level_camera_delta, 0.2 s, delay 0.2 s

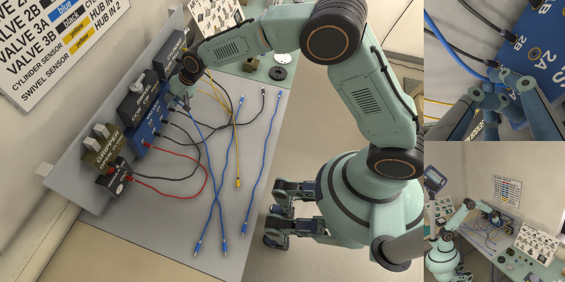R -132 681 580, -39 91 14, -86 -42 31, 17, tips 0 28 102, 9 -5 144, -9 -5 145. Base. Camera 787, 1 86 51, 100 -1 0

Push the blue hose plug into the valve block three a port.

R485500506500500500499t500500500i496514502m504514502 B500500500
